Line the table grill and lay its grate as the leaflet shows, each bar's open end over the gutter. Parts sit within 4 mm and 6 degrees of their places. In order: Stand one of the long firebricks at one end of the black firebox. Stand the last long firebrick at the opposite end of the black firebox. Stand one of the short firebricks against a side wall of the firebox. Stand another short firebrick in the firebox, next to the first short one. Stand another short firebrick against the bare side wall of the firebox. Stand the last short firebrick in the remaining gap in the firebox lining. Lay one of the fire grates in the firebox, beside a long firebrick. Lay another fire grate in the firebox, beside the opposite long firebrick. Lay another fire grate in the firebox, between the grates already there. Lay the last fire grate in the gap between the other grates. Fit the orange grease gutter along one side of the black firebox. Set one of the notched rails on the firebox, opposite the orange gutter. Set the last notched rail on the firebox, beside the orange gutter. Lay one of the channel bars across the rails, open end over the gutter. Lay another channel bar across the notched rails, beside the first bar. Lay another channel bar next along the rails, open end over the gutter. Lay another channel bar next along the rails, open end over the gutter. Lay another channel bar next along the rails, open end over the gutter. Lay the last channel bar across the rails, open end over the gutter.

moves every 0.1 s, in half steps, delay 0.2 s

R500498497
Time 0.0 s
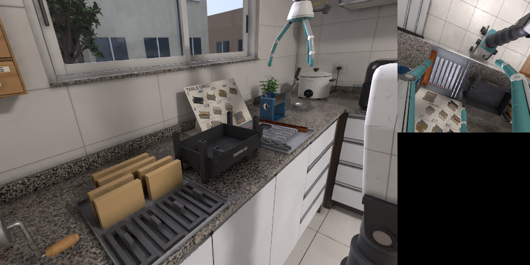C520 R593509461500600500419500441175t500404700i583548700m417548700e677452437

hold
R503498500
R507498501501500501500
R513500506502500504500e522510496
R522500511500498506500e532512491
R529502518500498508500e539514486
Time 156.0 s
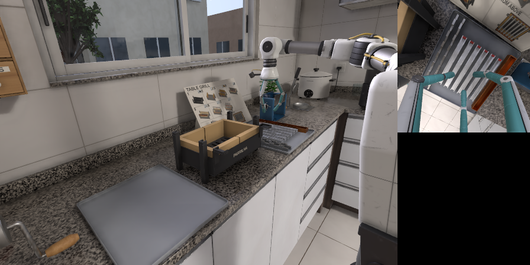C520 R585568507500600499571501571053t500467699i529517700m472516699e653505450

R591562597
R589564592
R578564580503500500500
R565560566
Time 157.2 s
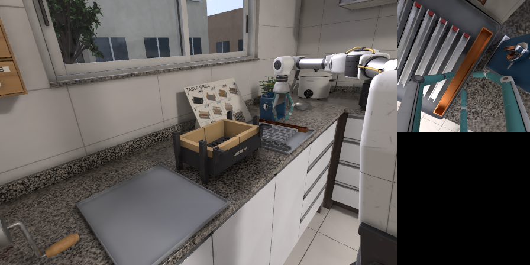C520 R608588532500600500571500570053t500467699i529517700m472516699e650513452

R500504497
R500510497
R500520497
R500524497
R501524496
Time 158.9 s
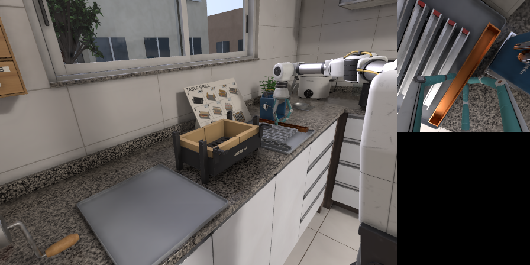C520 R608595533500600500571500570025t500472698i508512696m491511696e649517452

R501486496i499483497m503484497
R500472494t500521495i499483497m502483497
R498444493
R494414489500496500500i500484497m500484497
R486386480500488500500i490490495m510490495e498452496
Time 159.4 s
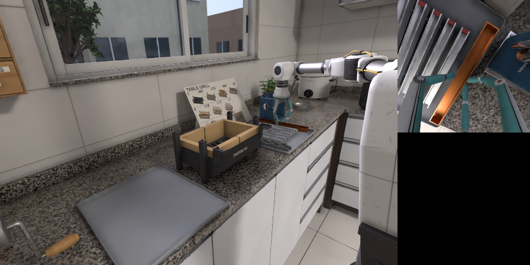C520 R609593533500600500571500570024t500470699i509510696m491509696e650516452

R477368466500480500500
R466366448500468500500
R455370430499458499500t500521494i491487495m509487495
R444386413497452500500
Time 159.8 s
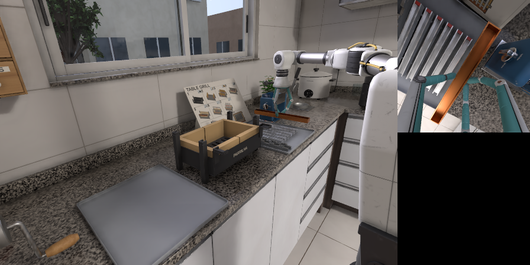C520 R607578530500600500567500575024t500472699i508512696m492511696e651510452

R435400402496450499500i493486496m508486495
R428418391496448499500
R424430384496448499500
R420442379497446500500
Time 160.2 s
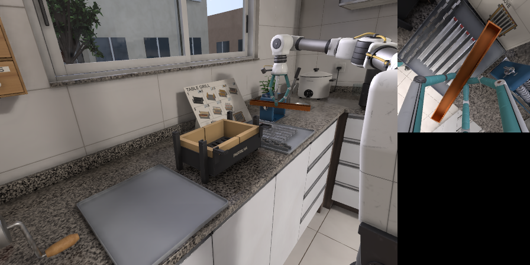C520 R598561518500600500546500589023t500472699i507511695m493511696e654503450

R417452376497446500500e497482497
R416462375497446500500i494485496m507486495e494482498
R414470373497448497500
R416478372497448497500
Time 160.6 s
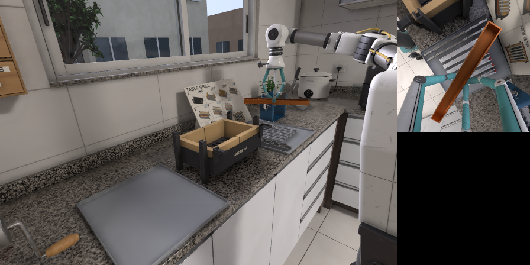C520 R584552498501600499516501599023t500472699i507511696m493511696e655499448

R414482371497448497500
R414486371497448500500i495485495m506485495
R414488371497448500500
R414490371496448499500e451486510
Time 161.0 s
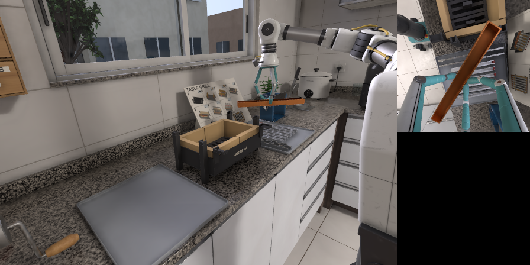C520 R573550481503600499492501600023t500472699i507511696m493511696e652497449

R414492371497446497500e441480509
R413494369497446497500
R413496369499448499500i496485497m505485496
R414500371499448499500
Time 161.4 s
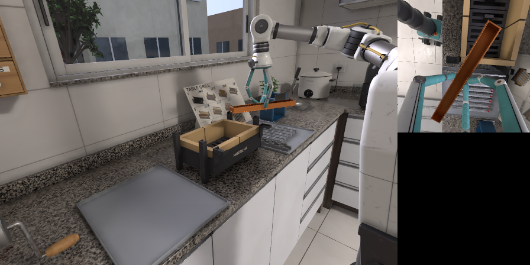C520 R560548462504600499464503593023t500471699i507510695m493510695e644495451

R414506371499450499500
R416514372499456499500i491489495m507489495e408492504
R417524376499464499500e408494501
R428538391499476499500e418498499
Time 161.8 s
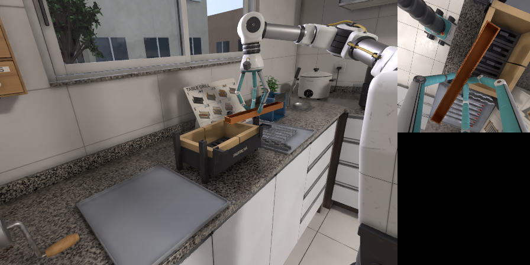C520 R545549440505600500438504579023t500471699i507511696m493511695e627492452

R442548411e435510501
R462546440499494501500i494488496
R480538466
R492524485
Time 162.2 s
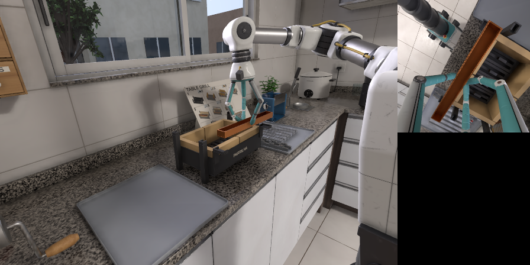C520 R536555427506600500431504572023t500472699i506511695m493511695e617491452

hold
R498504496
hold
hold
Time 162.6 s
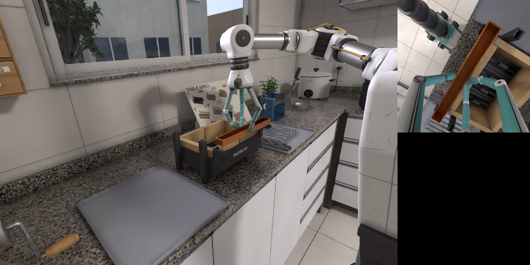C520 R534560424505600499430504571023t500472699i506511695m494511695e614494452

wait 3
R500498497
R501498499
hold
hold
Ri494487496m507487496
hold
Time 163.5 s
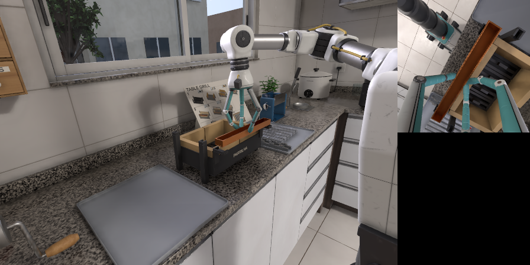C520 R534560424505600499430504571023t500472699i506511695m494511695e614494452

hold
R498486496500500497500
R498478496500500494500
R497478495499500492500
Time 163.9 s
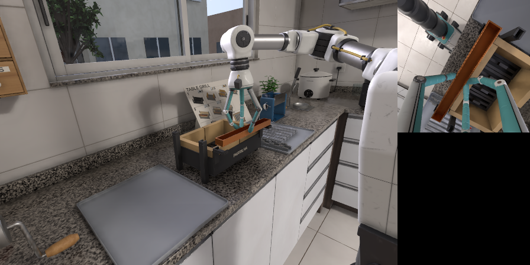C520 R534560424505600499430504571023t500472699i506511695m494511695e614494452

R497488495499498492500
R497500495499500492500
R497508497
R498510496i495486497
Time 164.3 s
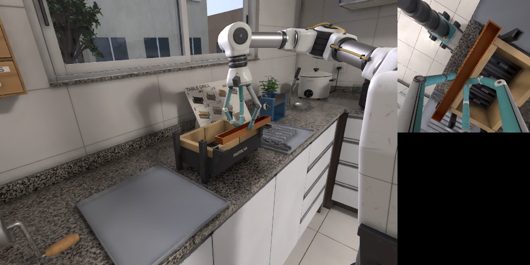C520 R534558424508600499430507571023t500472699i506511695m494511695e612492452

hold
R500502497
R500500497i492489495m507489496
hold
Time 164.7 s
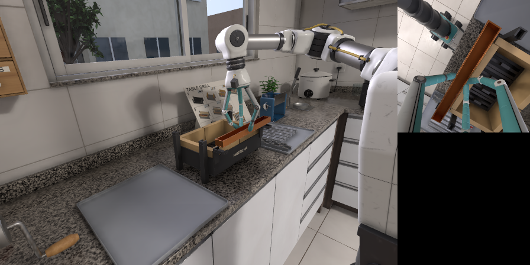C520 R534559424511599499430508571023t500472699i506511696m494511695e610493452

hold
hold
R500486494503500500500i494488496m507488496
R500478494505500497500
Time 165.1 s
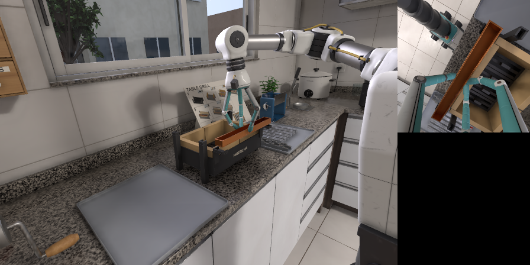C520 R534560424511599499430508571023t500472699i505511695m494511695e611493452

R498478493508502497500
R497488495508502494500
R498502496507502495500
R498510496
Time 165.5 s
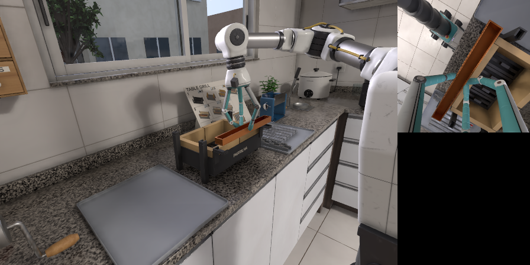C520 R534558424511599501431508572023t500472699i505511695m494511695e610492451

R500512497
hold
R500504497501500499500
hold
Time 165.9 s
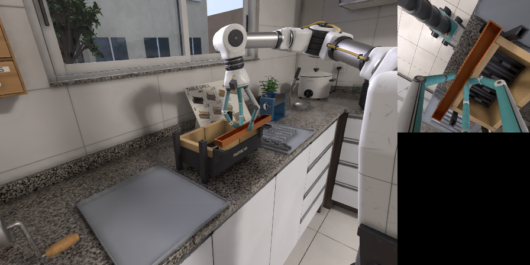C520 R534559424513599503431507572023t500472699i505511695m494511695e608491451

hold
hold
R500498497500498500500
R503500497499496499500
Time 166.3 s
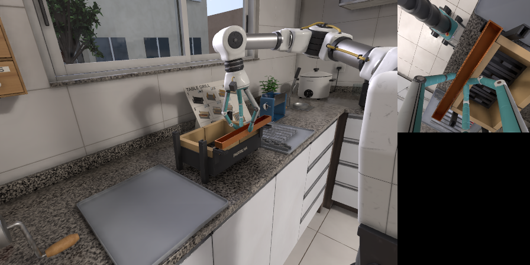C520 R534560424514599504431507572023t500472699i505511695m494511695e607492451

R503504497
R503506497i495487496
R500506497
R497506497501500499500
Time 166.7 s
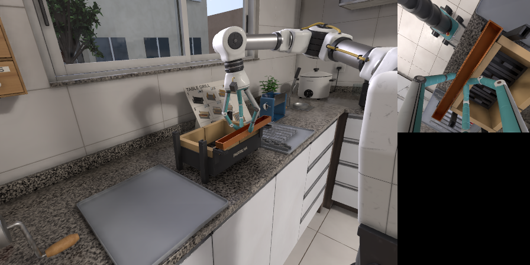C520 R534560424514599503430508571023t500472699i505511695m494511695e607492451

R496506496
R493506496
R494504495500500500500
R494502495499500501500
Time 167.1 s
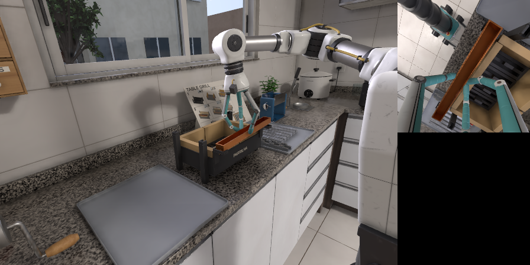C520 R534562424515599504430508571023t500472699i506511695m494511695e607493451

R497502495
R500502494
R502502494499500501500
R504500493
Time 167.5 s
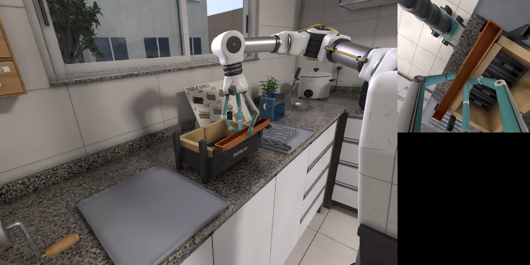C520 R533563424514599503430508571023t500472699i506511695m494511695e607494451

R502500494497500503500
R503502497
R500502500
R500502500499500501500
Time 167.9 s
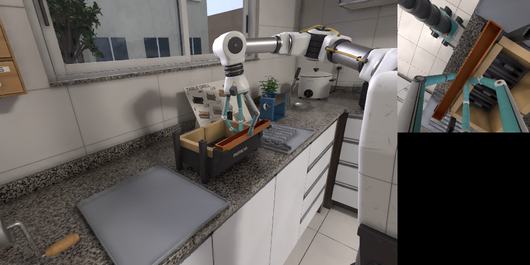C520 R534563423513599502430508571023t500472699i506511695m494511695e607494451

hold
hold
hold
R499500499t500511498i498493499m503494498
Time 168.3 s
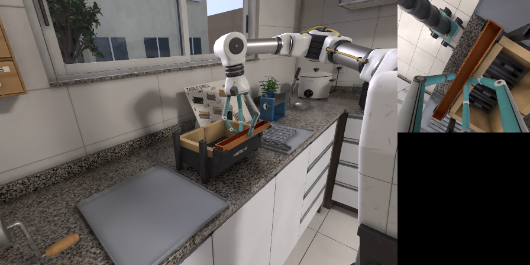C520 R534564424512599501430508571022t500472699i506511695m494511695e608495452

Rt500501500i500500501m500500501
Rt500499500i501501500m499501500
Rt500499500i502501500m498501500
Rt500499500m498501500
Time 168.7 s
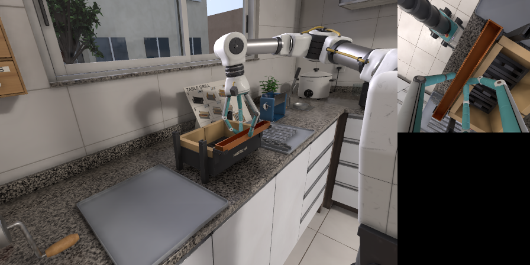C520 R534564424512599501430508571025t500470699i506512696m494512696e609495452

Rt500498499i503501500m497501500
Rt500493500i514505502m487504502
Ri517504503m484504503
Rt500497500i515503503m485503503
Rt500502500i508501502m491501502
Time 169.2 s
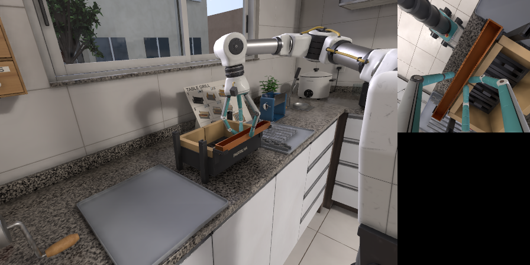C520 R534564424512599501430508571039t500464699i515515697m485515697e608495452

R500490497t500504500i504500501
R500478497t500504500e505486497
R503458503500504500500m499500500
R509436511500512500500i501500500
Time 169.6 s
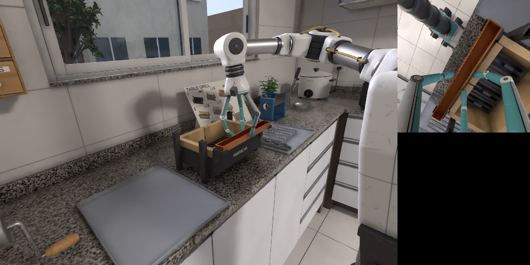C520 R534564424512599501430508571052t500466699i527516699m473516699e608495452

R514426526500524503500m499500500
R524432542500536503500
R529448555500544503500
R534466565500548503500
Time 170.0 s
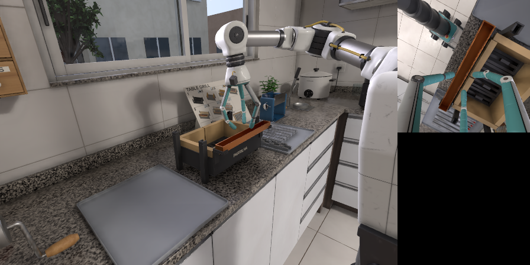C520 R535554427511599500437507578052t500467699i528516699m472516699e612490451

R535480569502550504500
R537492570502552504500e564504503
R537498570502552504500
R537500570503552503500
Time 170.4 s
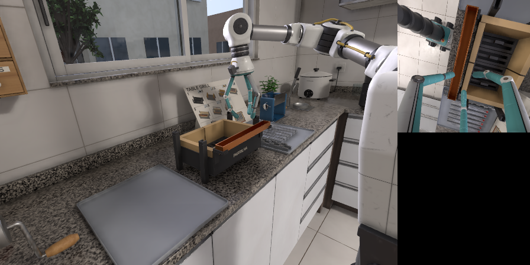C520 R540550436509600497456506590052t500467699i528516699m472516699e619490451

R535502569503552503500
R537502570503552503500
R537502570503552503500
R537502570503552503500
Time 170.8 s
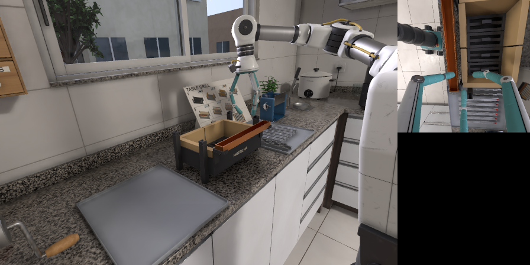C520 R545550447507600496482505598052t500467699i528516699m472516699e627491452

R535504569503552503500
R535504569504552504500
R535506569506552502500t500505500i496497500m505497500
R537508567506552502500t500511500i491495500m509495500e537504495
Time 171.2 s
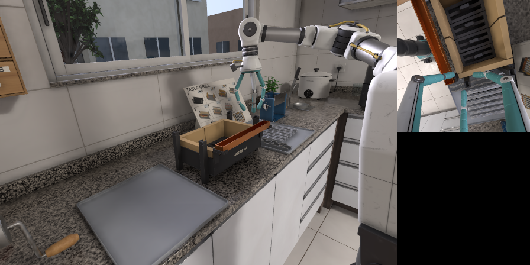C520 R551551458504600495510504599052t500467699i528516699m472516699e634493452

R537512567504552501500t500511500i490494500m510494500
R535516566504552501500t500511500i490494500m510494500
R534522565504552501500t500502499i497499499m503498499
R532530563504552501500t500508498i490494497m511494497
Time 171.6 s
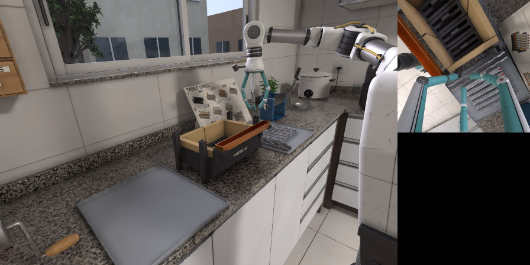C520 R557553471501600497540502592027t500480699i517510699m483510699e641494451

R532546560504550501500t500503500i498499500m502499500
R532566560504548501500t500504500i495497499m506497499
R527592554504538501500t500498502i503502502m497501502
R521616540504526501500t500502500i497498500m503498500
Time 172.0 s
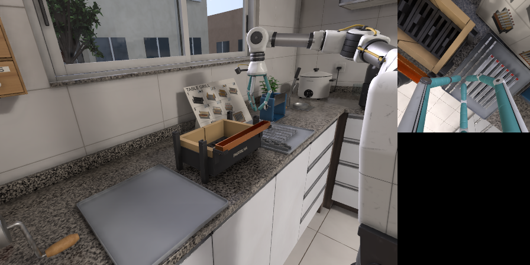C520 R561558480500600498560501580015t500485698i512507698m489507698e644496451

R514626523t500509497i489494496m511494496
R508620509t500500501i501501501m498501501e509544505
R501598501t500496501i505503502
R500570497t500494502
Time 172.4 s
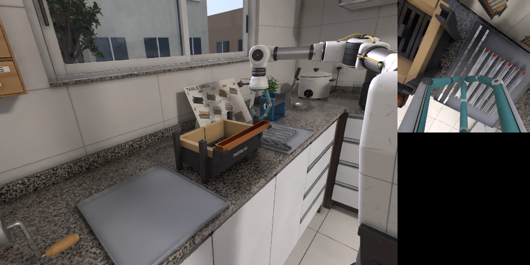C520 R564578487500600500571500570002t500490698i506504697m494503697e647505452

R500544497
hold
R500510497
hold
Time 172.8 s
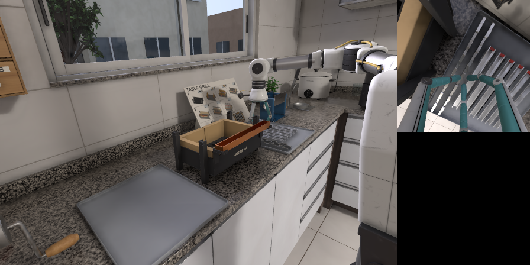C520 R564587487500600500571500570017t500484699i513508699m487507700e647507452

hold
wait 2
R498506496
R497514495
R498526493
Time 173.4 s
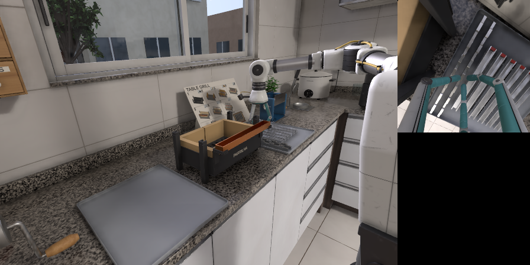C520 R564588487500600500571500570017t500484699i513508699m487507700e647508452

R500534494
R501534496
R500530497t500503500i498499500m503498500
R500518497t500505500i496498500m505497500
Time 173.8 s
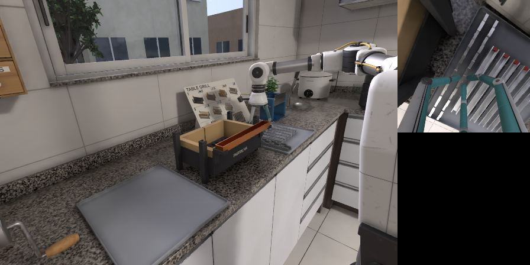C520 R564591486500600500571500570017t500484699i513508699m487507700e647509453

R500510497t500505500m505497500
Rt500501500i496497500
Rt500507497i492495497m509494496
Rt500515494i484489492m518488491
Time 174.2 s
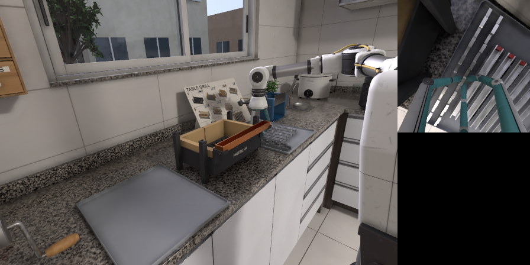C520 R564595486500600500571500570010t500488700i510507699m491506700e646511453

Rt500521491i479486488m523485487
Ri482486490m519485489
Rt500521492m518485490
Ri483485491m518484491
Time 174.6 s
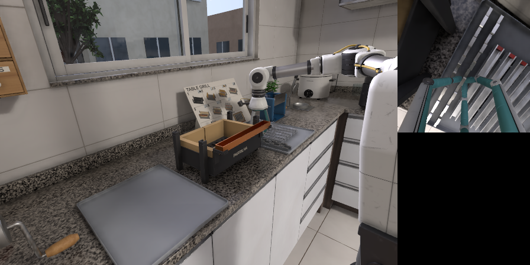C520 R564596487500600500571500570002t500489699i505504698m496504698e646511453

Rt500520492m517484490
hold
hold
Ri483484491m517483490
hold
Ri484484491m516482490
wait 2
R500484497
R500468497t500521492i485483491m515481490
R500440497
R498412496i480487489m521486488
R498380496e500458494
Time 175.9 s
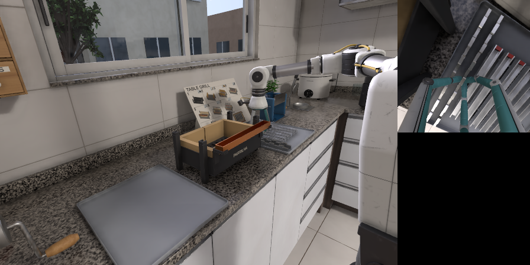C520 R564594487500600500571500570002t500489699i505504698m496504698e647511453

R498358496e495446493
R497344495499508499500
R493344493499516499500
R484362488500530500500
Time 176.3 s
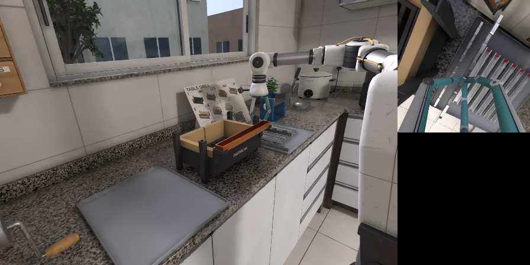C520 R564577487499600500571500570002t500489699i504505698m496505698e647505452

R475384483500540500500
R465408479501548499500
R455424476501552499500
R444440472501554499500
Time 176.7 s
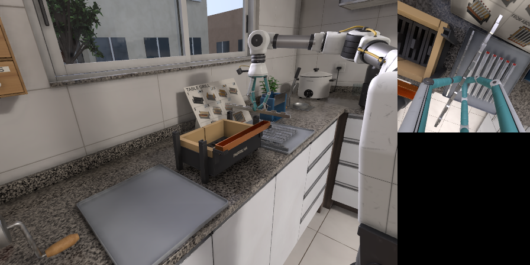C520 R561556485499600500583501556002t500489699i504505698m496505698e643495451

R437452468500554500500
R433466464500554500500m521486489e443474501
R428478463500554500500
R425488461500554500500
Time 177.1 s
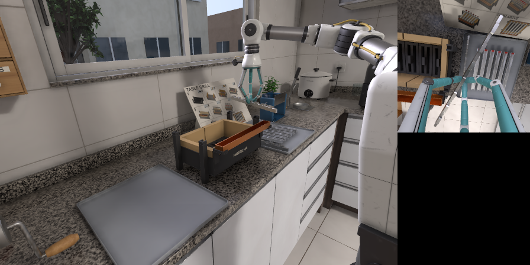C520 R554549482500600500594500533002t500489699i504505698m496505698e637492451

R424492462500554500500
R425496461500554500500
R424498462501554501500
R425498461501554501500
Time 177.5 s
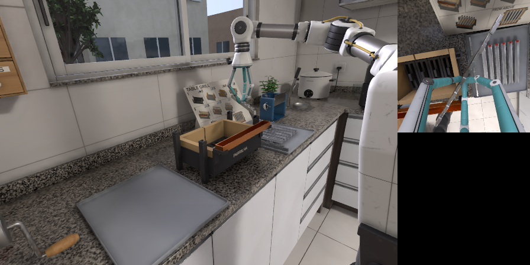C520 R541547476500600500600500502002t500489699i504505698m496505698e625488451

R424498462501554501500
R425498461500554500500
R425498461500554500500
R424498462500554500500e433492488
